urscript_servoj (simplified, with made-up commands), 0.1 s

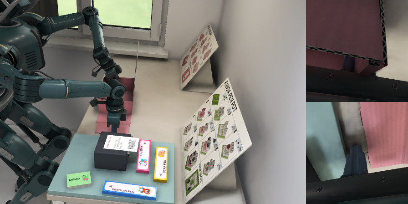R joints 104 50 -116 87 -79 75 -146, 509 -301 798, -1 2 -100, 0 100 2, 0. L joints 102 30 -114 109 -118 65 -91, 513 99 802, 51 0 -86, 0 100 0, 9. Torso joints 257. Base. Camera 587 -1276 1534, 6 86 -51, 100 -2 8
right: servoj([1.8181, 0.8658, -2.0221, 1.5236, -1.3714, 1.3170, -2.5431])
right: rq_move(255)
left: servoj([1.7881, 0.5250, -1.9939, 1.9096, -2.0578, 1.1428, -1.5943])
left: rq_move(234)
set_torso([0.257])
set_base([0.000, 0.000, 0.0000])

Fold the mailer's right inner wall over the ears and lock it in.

right: servoj([1.8208, 0.8711, -2.0208, 1.5559, -1.3789, 1.3115, -2.5258])
right: rq_move(254)
left: servoj([1.7472, 0.5743, -1.9988, 1.9343, -2.1534, 1.0667, -1.5284])
left: rq_move(255)
set_torso([0.256])
